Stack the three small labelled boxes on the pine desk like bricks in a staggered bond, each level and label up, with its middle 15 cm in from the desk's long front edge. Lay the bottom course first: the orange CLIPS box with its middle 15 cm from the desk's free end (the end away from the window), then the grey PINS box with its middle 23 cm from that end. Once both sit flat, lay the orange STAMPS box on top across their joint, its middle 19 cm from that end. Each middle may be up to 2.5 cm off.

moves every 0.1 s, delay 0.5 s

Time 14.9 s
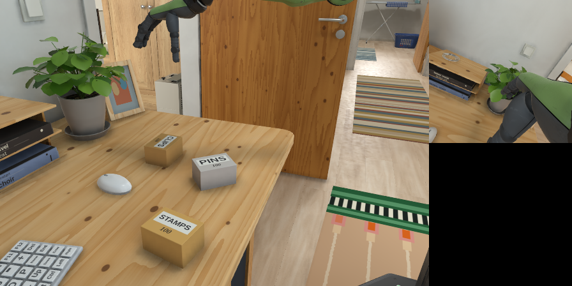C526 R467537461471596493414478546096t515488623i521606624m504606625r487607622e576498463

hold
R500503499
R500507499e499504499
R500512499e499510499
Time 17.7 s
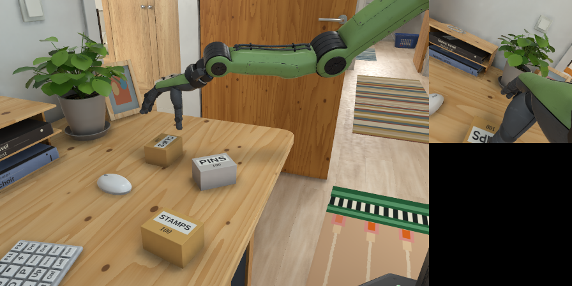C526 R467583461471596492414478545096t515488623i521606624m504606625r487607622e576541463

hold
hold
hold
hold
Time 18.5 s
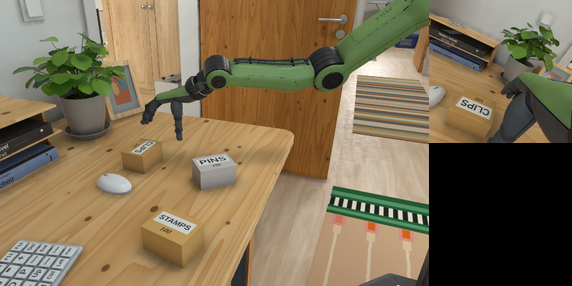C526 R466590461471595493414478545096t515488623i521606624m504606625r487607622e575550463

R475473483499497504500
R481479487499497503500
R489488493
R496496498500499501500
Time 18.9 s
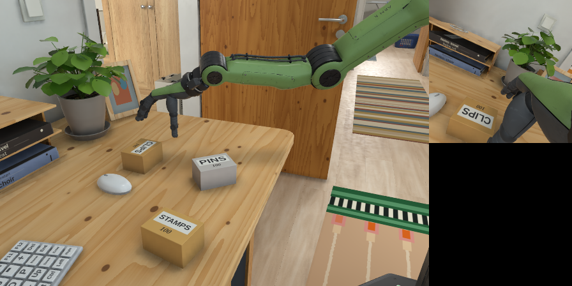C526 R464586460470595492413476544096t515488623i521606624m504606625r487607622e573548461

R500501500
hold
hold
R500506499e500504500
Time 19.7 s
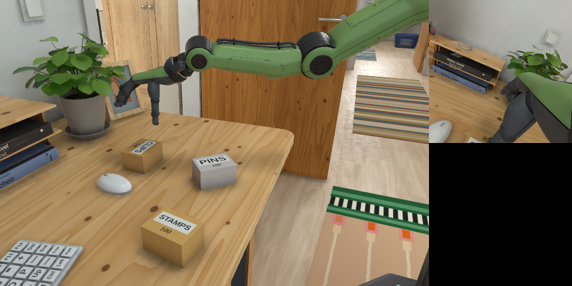C526 R452574453465593489413472540096t515488623i521606624m504606625r487607622e565540455

R500524499e500521500
R500517499e500520501
Re500514501
hold
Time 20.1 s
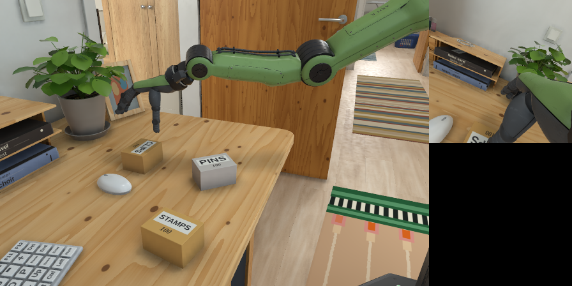C526 R453581453465593489413472540096t515488623i521606624m504606625r487607622e565544455

hold
hold
hold
R500513500t500504501i500496501m500496500r500496500
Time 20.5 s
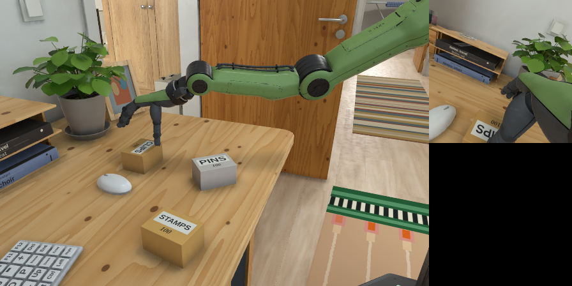C526 R452589453465593489413472540096t515488623i521606624m504606625r487607622e565553455

R501524500t500512501i500488501m500488500r500488500
R501532499499499500500t500510501i500487501m500488500r500488500
R501533499499499500500t500513500i500489500m500488500r500488500
R500528500t500512500i500489500m500488500r500488500
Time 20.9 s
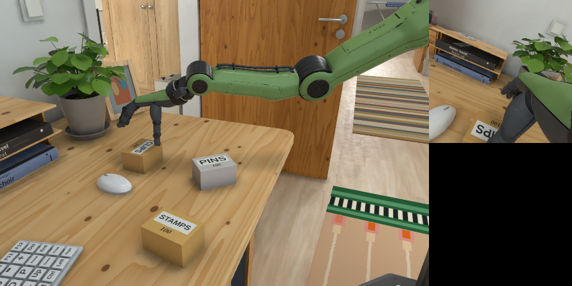C526 R452589453465593489413472540096t515488623i521606624m504606625r487607622e565554455

R500520500t500512500i500489500m500488500r500488500e497499496
R500511500500500500500t500501500i500501500m500488500r500488500
Rt500506500i500499500m500501500r500501500
Rt499513500i500496500m500501499r500500499
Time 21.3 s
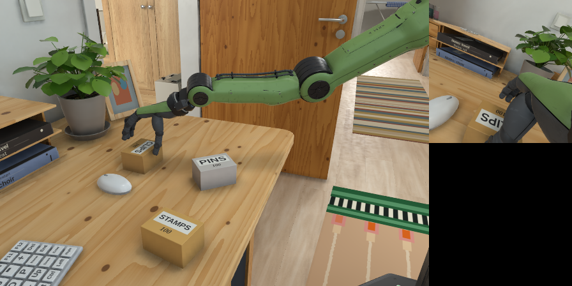C526 R453598453465593488412472539080t515499624i521593626m504595625r488595622e565555454

R500505500t499520500i500492500m500500499r500500499
Rt499518500m500497500r500499500
Rt499516500m500496500r500498500
hold
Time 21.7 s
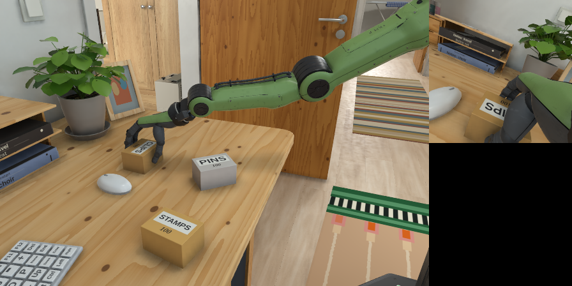C526 R453604453465593487412472539068t516503624i521588625m504586626r487585622e564554452

hold
hold
R503494503501501501500
R509485506501501502500
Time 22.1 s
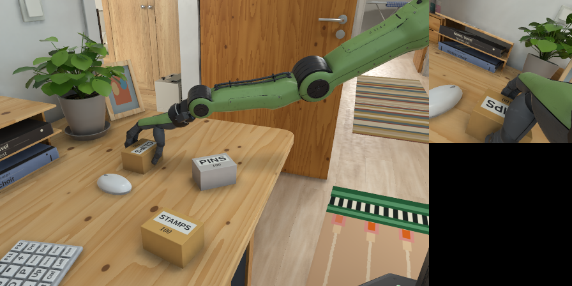C526 R453605453466593487412473539067t516506624i521589625m504588625r487587621e564554452

R520483512502502503500
R530487516503502503500
R540494520503502503500
R545498522503502503500
R548501524502502504500
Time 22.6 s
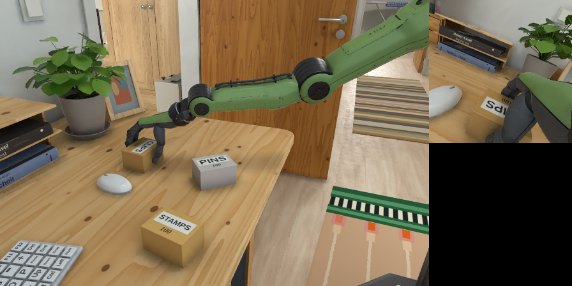C526 R453604453466593487412473539067t515506625i521588625m504587625r487587621e564555453

R549501524502501504500
R550503524501500503500
R550503525501500502500
R550503525
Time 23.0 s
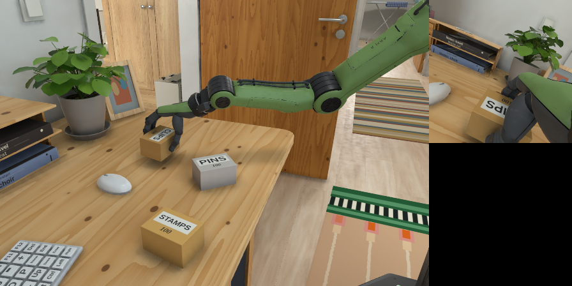C526 R465598460461592492414468541067t515506625i521588625m504587625r487587621e578567465

R549503525500499499500
R547504523501498497500
R544504521502499494500
R540504519503500492500
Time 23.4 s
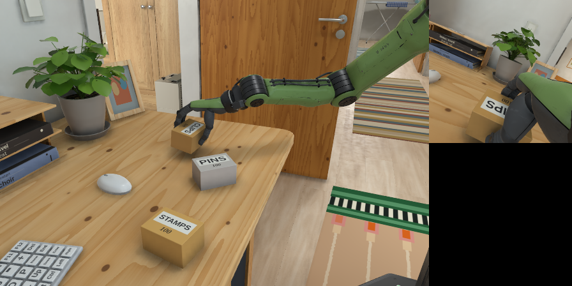C526 R488597471456590495417462541067t515506625i521588625m504587625r487587621e597570487

R536505518504501491500
R530508516505502491500
R524511513505503492500e457428495
R515509507503503494500e461447489
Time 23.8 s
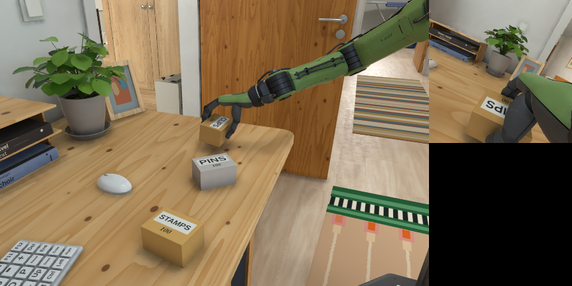C526 R505597480458590495416463539067t515506625i521588625m504587625r487587621e610553510

R506506502
hold
hold
hold
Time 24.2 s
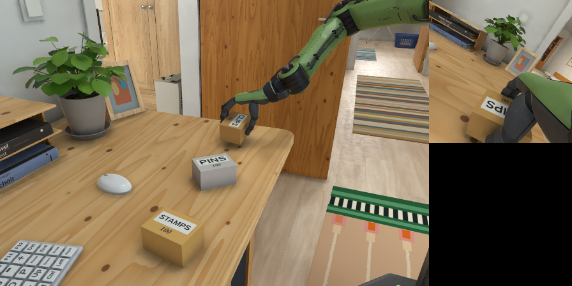C526 R521599488469595501412471539067t515506625i521588625m504587625r487587621e605524520

hold
R500508504t500514499i499493500
R501514504500499501500t500511500i499494501m500497500
R501516503t500510500i499495500m500498500
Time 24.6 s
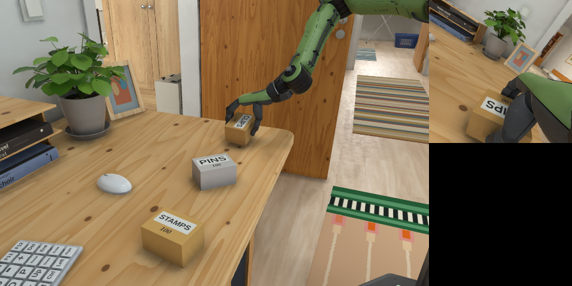C526 R524600489473596503412474540067t515506625i521588625m504587625r487587621e596511518

R501513501500500500500t500509500i500496500
Rt500508500r501499500
Rt499507500
R499503499m500498500
